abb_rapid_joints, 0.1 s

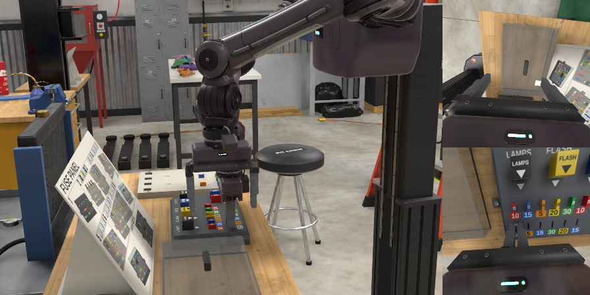R joints 61 -9 -95 57 -73 -24 160, 414 104 29, 0 0 -100, -12 -99 1, 4. L joints 102 55 -124 97 -65 4 35, 476 316 162, 0 0 -100, 99 -12 0, 110. Torso joints 938. Base. Camera 697 1354 565, -20 -94 -26, -98 22 -3
T_ROB_R: MoveAbsJ [60.8,-8.5,-95.1,56.7,-73.0,-23.8,159.7], vmax, fine, tool0;
T_ROB_R: g_MoveTo 4.1;
T_ROB_L: MoveAbsJ [102.2,54.6,-124.2,97.4,-65.2,3.7,34.9], vmax, fine, tool0;
T_ROB_L: g_MoveTo 110.0;
Set_torso [937.8];
Set_base [0.0,0.0,0.0];

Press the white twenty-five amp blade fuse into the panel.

T_ROB_R: MoveAbsJ [60.8,-8.5,-95.1,56.9,-73.0,-23.8,159.8], vmax, fine, tool0;
T_ROB_R: g_MoveTo 0.2;
T_ROB_L: MoveAbsJ [102.2,54.7,-124.2,97.7,-65.2,3.6,35.0], vmax, fine, tool0;
Set_base [0.1,0.1,0.0];
